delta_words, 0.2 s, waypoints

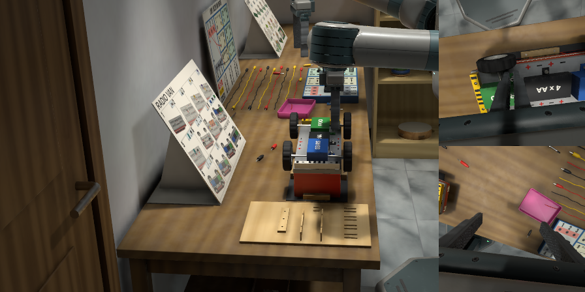R 244 494 2141, 0 100 0, -6 0 100, 124. L 300 641 1786, 0 100 0, -17 0 -99, 8. Base. Camera 760, -2 36 93, 100 6 0

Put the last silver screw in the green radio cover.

R right 0 L left 1 down 3 near 1 tipaway 0 close 8 B500500500
